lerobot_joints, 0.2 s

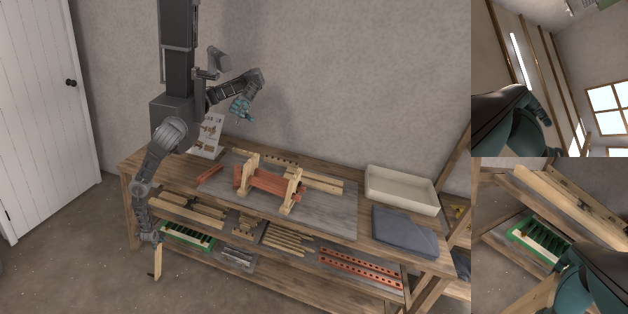R joints -31 5 -9 39 97 -35 -167, -92 -163 341, -1 -1 -100, 12 99 -1, 34, tips 15 14 124, 15 81 125, 6 45 62, -10 43 55. L joints 120 14 -95 110 -33 -27 84, 390 -264 1349, 69 -72 0, 64 61 -47, 22, tips 16 -21 124, 15 -72 125, 7 -43 74, -10 -40 66. Torso joints 308. Base. Camera 552 -1305 1811, -15 84 -52, 97 23 9
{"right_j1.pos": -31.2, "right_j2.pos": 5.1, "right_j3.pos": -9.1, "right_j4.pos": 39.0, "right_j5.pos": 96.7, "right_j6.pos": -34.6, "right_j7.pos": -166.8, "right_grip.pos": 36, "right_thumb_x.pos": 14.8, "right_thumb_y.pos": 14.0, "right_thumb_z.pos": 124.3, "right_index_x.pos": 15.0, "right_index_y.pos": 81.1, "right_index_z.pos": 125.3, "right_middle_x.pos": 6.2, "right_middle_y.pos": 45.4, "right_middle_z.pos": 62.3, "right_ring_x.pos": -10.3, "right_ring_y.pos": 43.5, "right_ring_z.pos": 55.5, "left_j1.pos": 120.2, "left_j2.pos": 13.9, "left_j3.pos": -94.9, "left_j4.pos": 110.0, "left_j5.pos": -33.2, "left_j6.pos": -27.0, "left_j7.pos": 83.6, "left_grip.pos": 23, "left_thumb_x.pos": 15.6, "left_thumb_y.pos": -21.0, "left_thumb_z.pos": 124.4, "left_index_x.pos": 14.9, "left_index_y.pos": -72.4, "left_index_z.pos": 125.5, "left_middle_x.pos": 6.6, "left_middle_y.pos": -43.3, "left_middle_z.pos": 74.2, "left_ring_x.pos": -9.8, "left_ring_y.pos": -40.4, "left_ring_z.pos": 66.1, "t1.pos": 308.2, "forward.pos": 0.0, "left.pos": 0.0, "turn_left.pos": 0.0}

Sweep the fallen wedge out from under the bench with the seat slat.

{"right_j1.pos": -31.1, "right_j2.pos": 5.2, "right_j3.pos": -9.3, "right_j4.pos": 39.4, "right_j5.pos": 96.4, "right_j6.pos": -34.5, "right_j7.pos": -166.2, "right_grip.pos": 20, "right_thumb_x.pos": 16.5, "right_thumb_y.pos": 35.1, "right_thumb_z.pos": 120.3, "right_index_x.pos": 16.9, "right_index_y.pos": 60.4, "right_index_z.pos": 122.2, "right_middle_x.pos": 6.2, "right_middle_y.pos": 45.4, "right_middle_z.pos": 62.3, "right_ring_x.pos": -10.3, "right_ring_y.pos": 43.5, "right_ring_z.pos": 55.5, "left_j1.pos": 120.0, "left_j2.pos": 14.0, "left_j3.pos": -94.8, "left_j4.pos": 109.8, "left_j5.pos": -33.5, "left_j6.pos": -26.7, "left_j7.pos": 83.7, "left_grip.pos": 23, "left_thumb_x.pos": 15.6, "left_thumb_y.pos": -21.0, "left_thumb_z.pos": 124.4, "left_index_x.pos": 14.9, "left_index_y.pos": -72.4, "left_index_z.pos": 125.5, "left_middle_x.pos": 6.6, "left_middle_y.pos": -43.3, "left_middle_z.pos": 74.2, "left_ring_x.pos": -9.8, "left_ring_y.pos": -40.4, "left_ring_z.pos": 66.1, "t1.pos": 308.2, "forward.pos": -26.8, "left.pos": 4.5, "turn_left.pos": 0.0}
